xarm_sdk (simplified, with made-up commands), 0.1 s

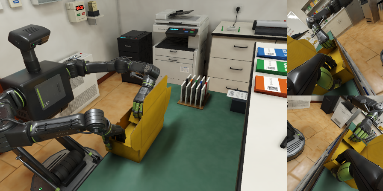R 547 -119 841, 1 -10 -99, -6 99 -10, 4, tips 16 39 123, 19 58 125, 4 58 124, -13 56 122, -27 57 109. L 560 113 857, 0 -18 -98, -2 98 -18, 42, tips 15 -21 124, 21 -77 125, 4 -79 125, -13 -75 121, -27 -77 109. Base. Camera 966 -601 1460, -40 76 -52, 90 44 -5
right.set_servo_cartesian([546.7, -119.1, 840.7, -174.2, 0.2, -176.7])
right.set_gripper_position(33)
right.move_thumb(15.8, 39.3, 122.8)
right.move_index(19.2, 58.0, 124.5)
right.move_middle(4.0, 58.1, 124.1)
right.move_ring(-12.5, 56.4, 121.5)
right.move_little(-27.0, 56.6, 108.7)
left.set_servo_cartesian([560.3, 112.7, 856.8, -169.5, 0.0, -179.0])
left.set_gripper_position(374)
left.move_thumb(15.3, -20.7, 124.2)
left.move_index(21.1, -76.6, 125.1)
left.move_middle(4.1, -79.3, 124.9)
left.move_ring(-12.7, -75.2, 121.3)
left.move_little(-27.1, -77.1, 109.3)
base.move(0.0, 0.0, 0.0)

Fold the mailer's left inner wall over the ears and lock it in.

right.set_servo_cartesian([546.3, -120.1, 834.9, -173.9, -0.1, -176.6])
right.set_gripper_position(0)
right.move_thumb(16.8, 68.9, 107.1)
right.move_index(20.0, 42.1, 118.3)
right.move_middle(4.2, 55.1, 123.1)
right.move_ring(-12.1, 53.4, 120.5)
right.move_little(-27.1, 56.6, 108.7)
left.set_servo_cartesian([563.3, 114.7, 849.4, -178.1, 0.0, -178.5])
left.set_gripper_position(313)
left.move_thumb(15.3, -25.2, 123.2)
left.move_index(21.2, -72.6, 125.2)
left.move_middle(4.1, -76.5, 124.9)
left.move_ring(-12.8, -74.5, 120.9)
left.move_little(-27.1, -74.2, 109.3)
